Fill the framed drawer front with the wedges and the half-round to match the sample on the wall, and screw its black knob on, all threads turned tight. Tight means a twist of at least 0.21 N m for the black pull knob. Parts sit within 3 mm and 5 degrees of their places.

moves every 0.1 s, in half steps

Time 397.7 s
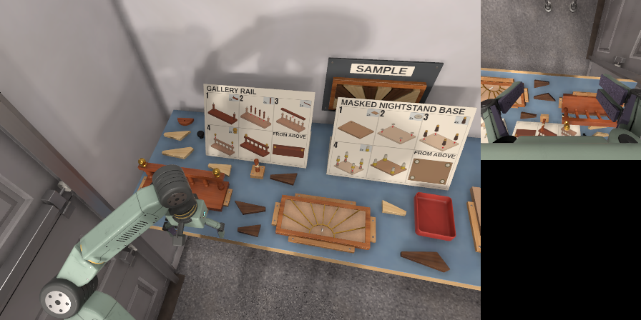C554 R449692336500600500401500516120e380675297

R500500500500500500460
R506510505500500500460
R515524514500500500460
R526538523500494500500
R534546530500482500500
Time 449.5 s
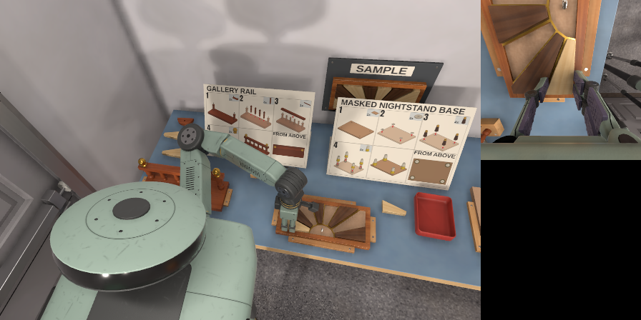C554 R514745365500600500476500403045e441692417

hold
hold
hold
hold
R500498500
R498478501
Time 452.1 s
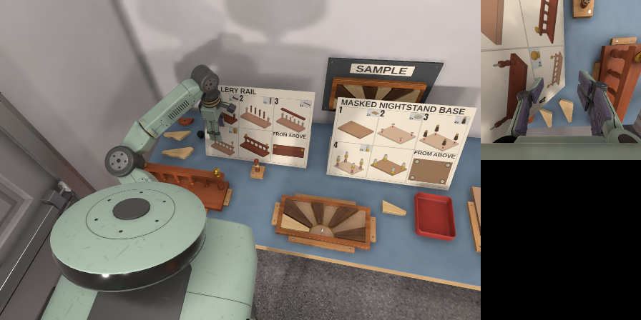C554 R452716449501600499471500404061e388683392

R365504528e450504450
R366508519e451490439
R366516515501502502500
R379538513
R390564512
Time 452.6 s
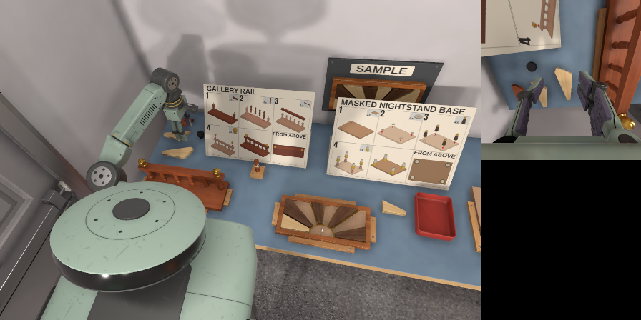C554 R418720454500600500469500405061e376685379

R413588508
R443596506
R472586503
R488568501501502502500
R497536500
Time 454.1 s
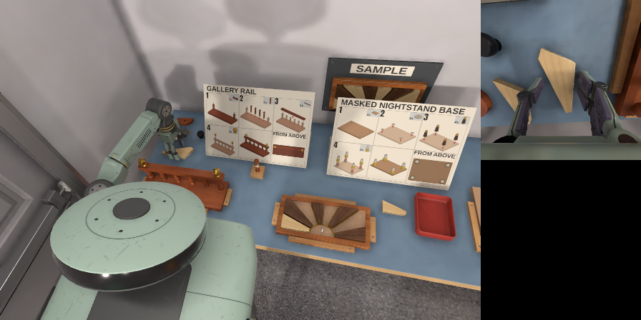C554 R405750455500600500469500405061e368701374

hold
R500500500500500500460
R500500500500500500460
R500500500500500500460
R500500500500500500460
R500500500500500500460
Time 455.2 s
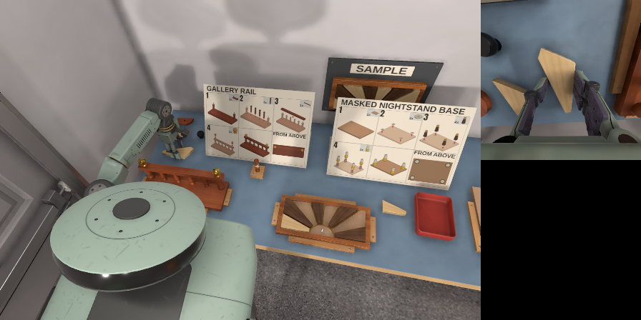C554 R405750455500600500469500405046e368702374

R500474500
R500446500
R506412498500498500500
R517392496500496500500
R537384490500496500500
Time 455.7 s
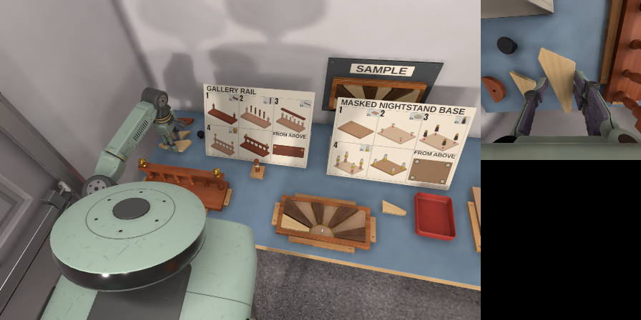C554 R406734455500600500470500404046e370693374

R560390481500494500500
R589412473499494498500
R608438465499492498500
R621466463499492498500
R625484462499492498500
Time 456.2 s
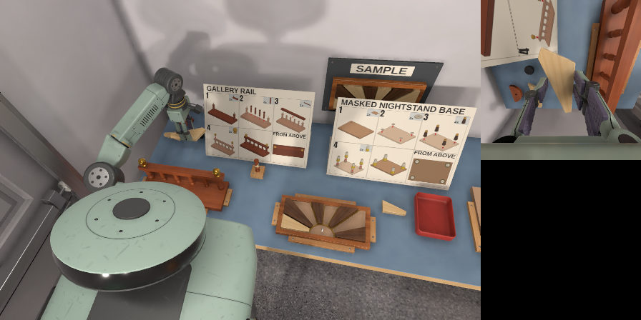C554 R429714448500600500476500403046e378681378

R629496460499492498500
R633500459500492497500
R627500461500492497500
R629500460499490496500
R631500456498490497500e560494553
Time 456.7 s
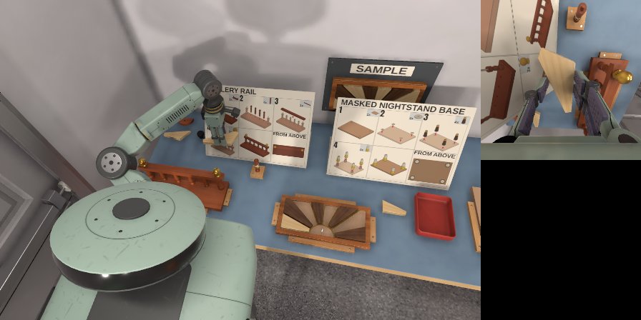C554 R462714437501600500484501401046e389674387

R626500452499490498500e563498553
R622502447500490497500e568508557
R620500441500490497500e572502549
R618500435500490497500e578502547
R615500430499490498500e584504546
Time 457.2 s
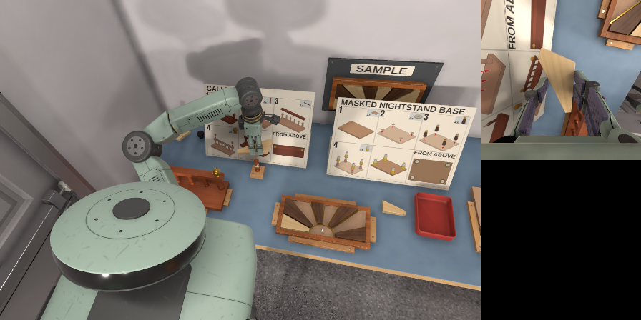C554 R494714423502600500493501400046e408674401

R613500424500490497500e586498537
R609500419500490497500e593506537
R604500416500490497500e594500529
R603500414499490498500e602504526
R603500414499490498500e606502518
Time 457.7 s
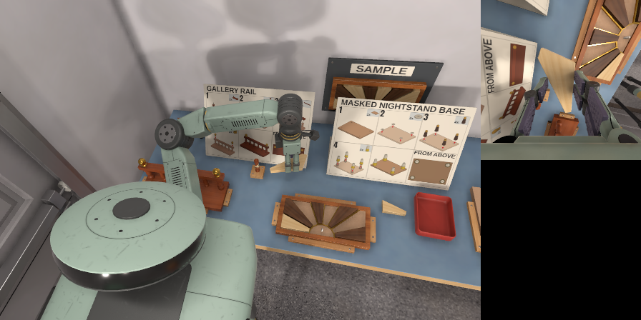C554 R521714402503600501502501400046e432674409

R602500412500492497500e612500509
R602500412500492497500e618508504
R600502413500492497500e617504492
R603510414499492498500e616498481
R602520415500492497500e618514479
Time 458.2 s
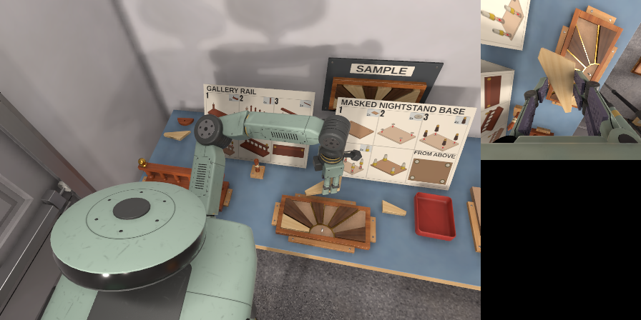C554 R548715380503600501510501400046e463675408

R593542421500492497500e610532483
R583570431500494497500
R560592450500494497500
R538598468
R518586484499498498500
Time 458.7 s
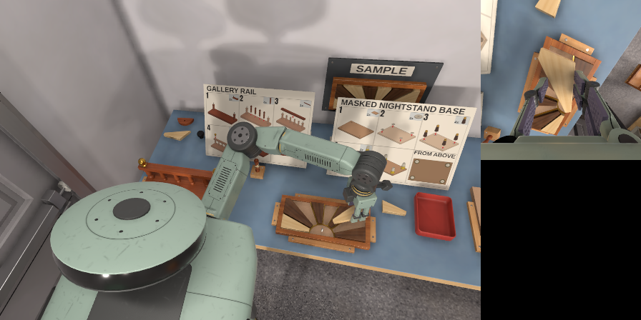C554 R566732364504600502516502401046e485683404

R508566497499498498500
R501536502
hold
R498500501
hold
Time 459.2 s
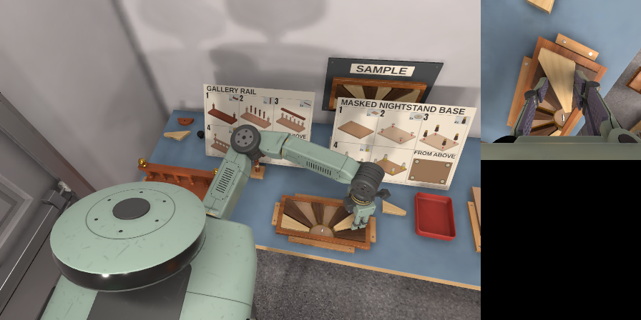C554 R567741363505600502517501401046e485687406

hold
R501504502
R501510504
R500512503
R501512502
R500510500
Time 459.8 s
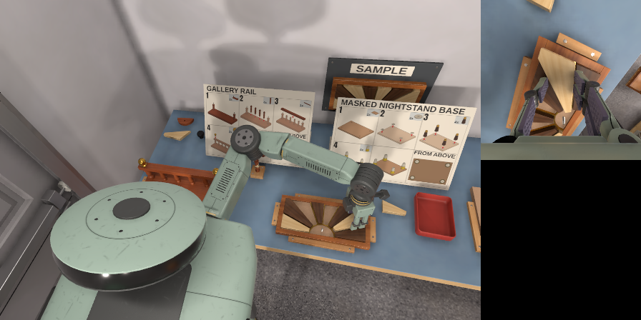C554 R567743364505600502516501401046e485688406

R499508498
R496506498
R494504499498500501500
R497504500498500504500
R500504500497500507500
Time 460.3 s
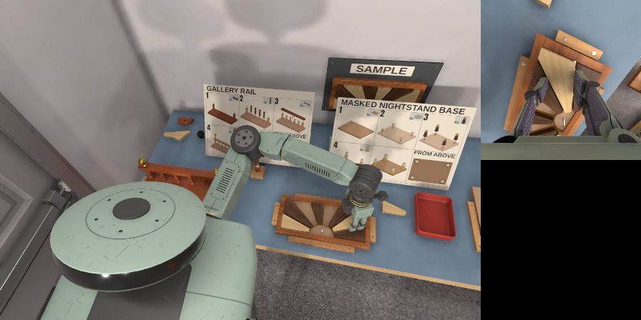C554 R567745363504600501516500401046e485689406

R500502500497500507500
hold
R500500500500500503500
hold
hold
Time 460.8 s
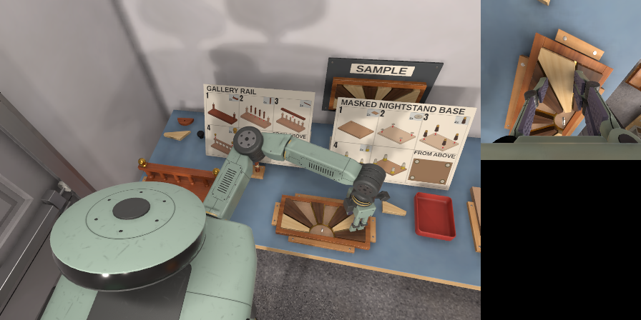C554 R567745363500600500516500401046e487689406

hold
R498500501500500500510
hold
hold
hold
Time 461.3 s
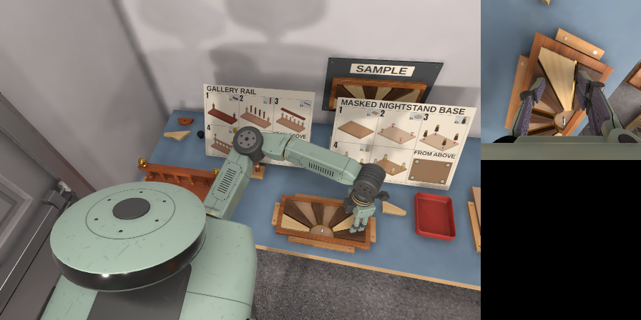C554 R567745364500600500516500401056e487689406

R504490499
R511472502
R534458510500506500500
R565458522500518500500
R595470530500530500500
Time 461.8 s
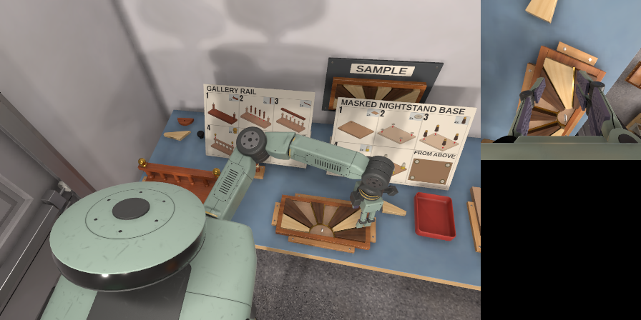C554 R573738366500600500511500401056e491687402

R614486536502542499500
R616502538502544499500
R607512536502540499500
R584524528502530499500
R554532518502516496500
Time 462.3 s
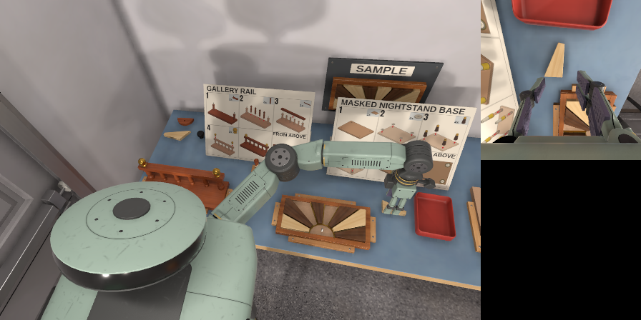C554 R600739374499600499478499402056e512692386

R529528509502506496500
hold
R503504500
hold
hold
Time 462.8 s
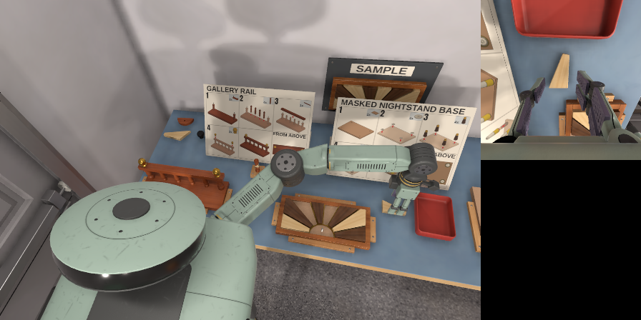C554 R603742375500600500476500403056e514694385

R500516503500500500493
R500532503
R500540503
R500536500
R500522500
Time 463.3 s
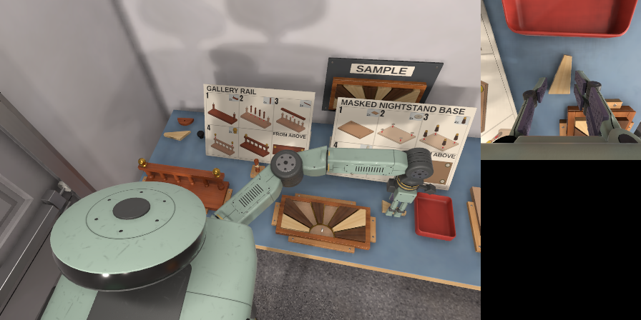C554 R603749376500600500476500403049e514698386

R500508500
hold
hold
R500500500500500500460
R500500500500500500460
R500500500500500500460
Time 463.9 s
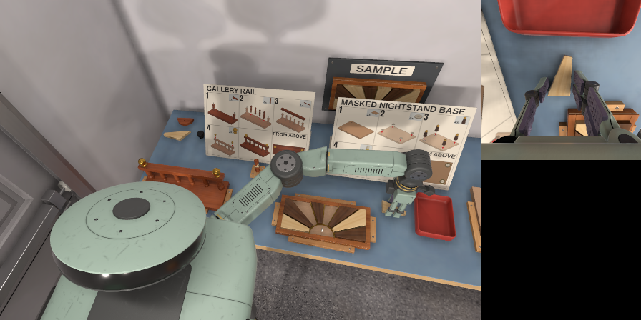C554 R603750376500600500476500403041e514698386

R500500500500500500460
R500500500500500500463
hold
hold
hold
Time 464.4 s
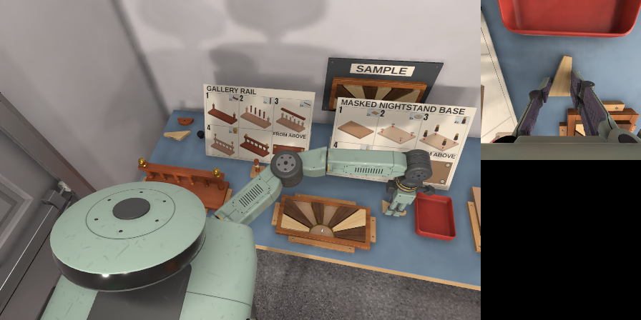C554 R603750376500600500476500403035e514698386

hold
hold
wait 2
R497478500
R492456499500502500500
R479440498500514500500
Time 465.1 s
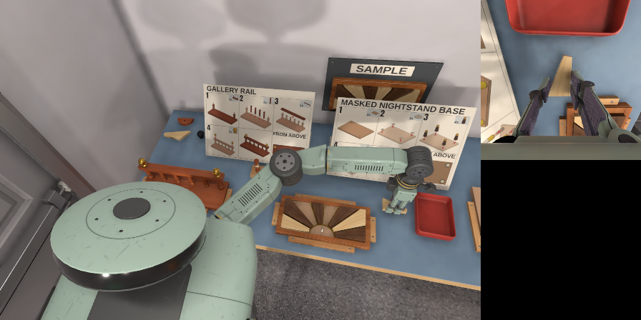C554 R602745376500600500474500403034e513696386

R463442500501530502500
R440448499501550502500
R423456496500566503500
R409470496501580504500
R404482497502588503500
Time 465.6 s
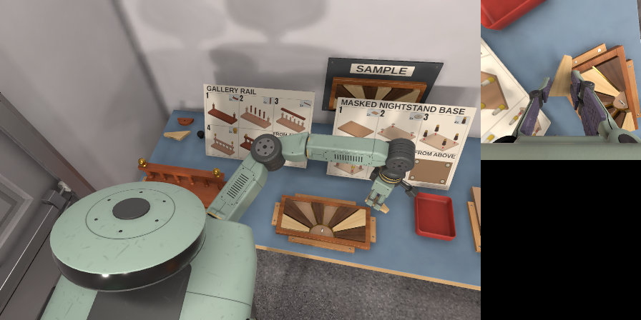C554 R584734375500600502428501431034e501689396

R406494496502590503500
R406500496502592503500
R402506497502590503500e429522548
R402510497502586503500e421514544
R407520497501574502500e418496534
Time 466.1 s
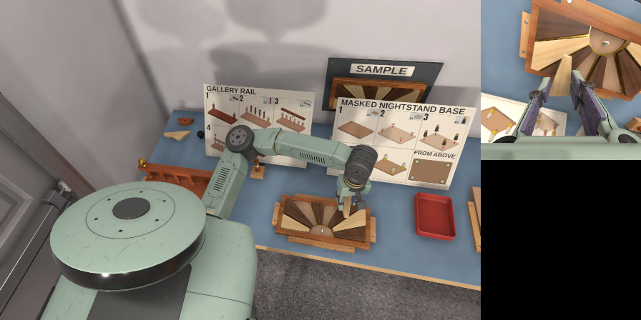C554 R560734374502600505400502501034e481691409

R420530495500560503500e428500527
R446536497500538503500
R472534498500518503500
R487524499
R496510498500502500500
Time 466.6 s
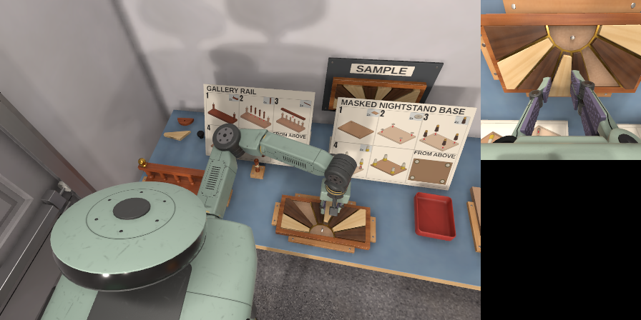C554 R549741373502600505403501524034e470693414

hold
R500500500
hold
R501504502
R502510503
R501512502
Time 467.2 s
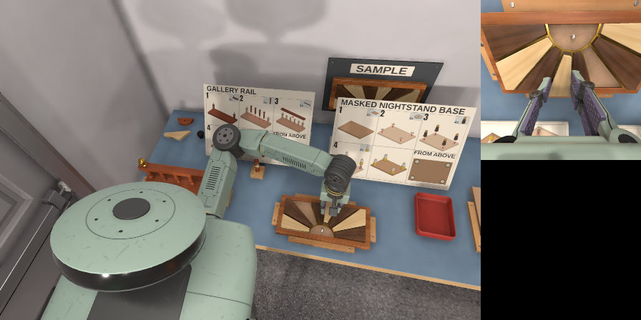C554 R550743374502600505403501525034e470694414

R500512500
R500510500
R499510498
R499506496498500501500
R499504496
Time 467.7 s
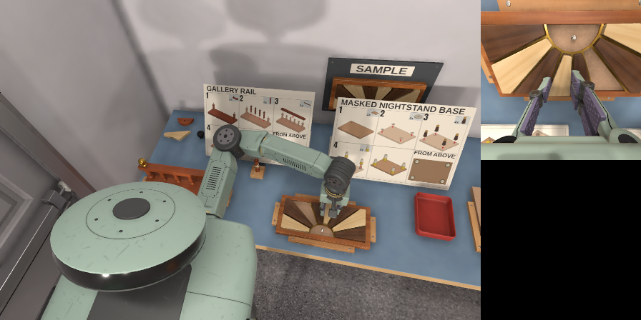C554 R550745373502600504403501525034e470695414

R499502498496500501500
R499502498494500502500
R500502500494500502500
R500502500497500502500
hold
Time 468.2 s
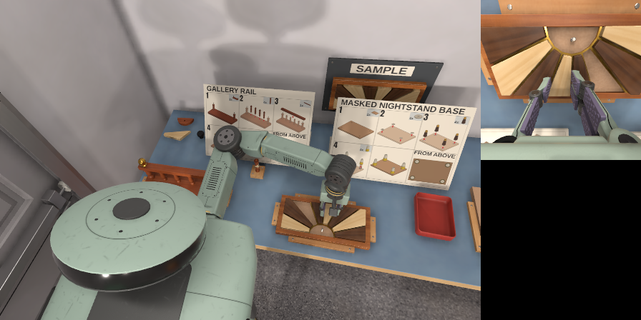C554 R549745373500600500403500525034e470696415

hold
R501500502500500500521
hold
hold
hold
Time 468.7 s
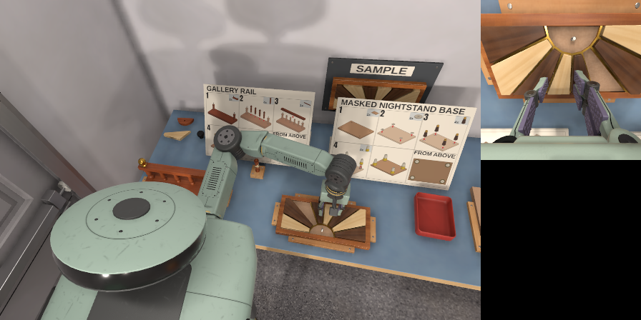C554 R550745373500600500403500525050e470696414

hold
hold
R500492500
R500470500
R500442500500498500500
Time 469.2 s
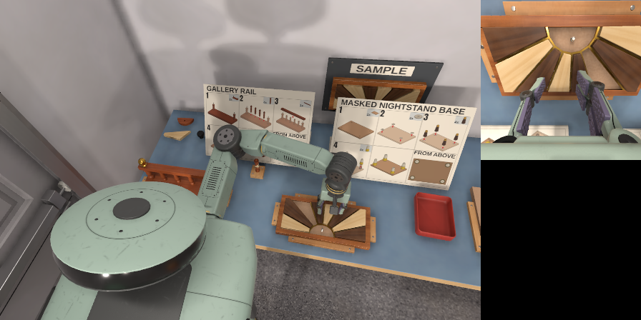C554 R550741373500600500403500524056e470695414

R496412501500494500500
R489392508500490500500
R474380519500486500500
R456390531498482501500
R433408548498480501500
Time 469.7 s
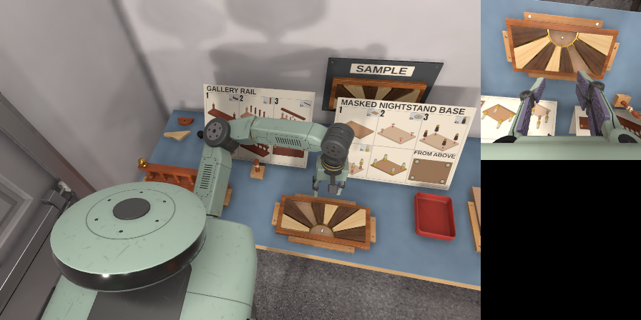C554 R543714378500600500401500513056e465682411

R417432562500480500500
R402458573501478502500
R396480574501478502500e385496504
R393494577500476503500e374490492
R391498578498474501500e375498486
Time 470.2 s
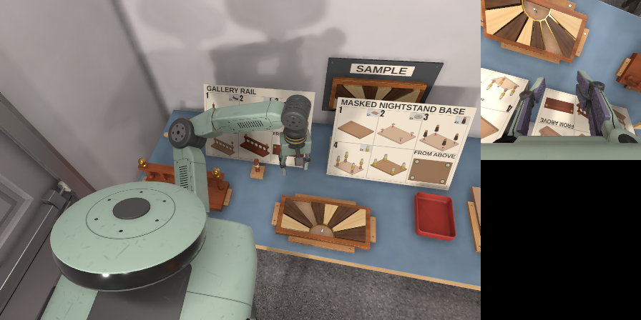C554 R517706396500600500400500493056e438679412

R391500578498474501500e382502479
R392502580501474502500e385494467
R394502578501472502500e396494461
R391500578501470502500
R394500576498472501500e415498457
